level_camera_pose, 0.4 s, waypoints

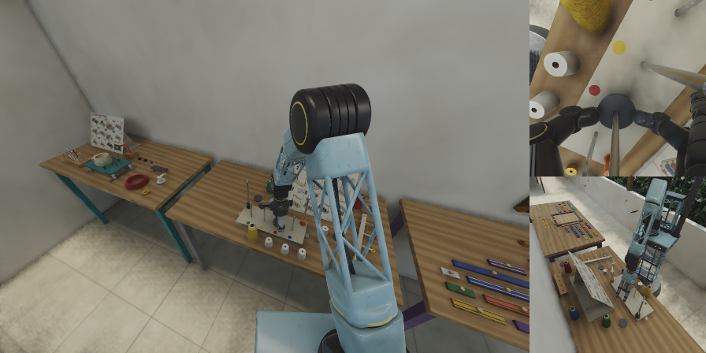R 72 791 579, 0 100 0, -12 0 99, 44, tips 0 -37 159, 30 110 168, 0 31 160, -30 110 168. Base. Camera 827, 0 64 77, 100 0 0
R518698395500600500488500599044t500500500i500500500m500500500r500500500 B500500500

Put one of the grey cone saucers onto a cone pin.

R518702395500600500488500599029t500502499m500497499
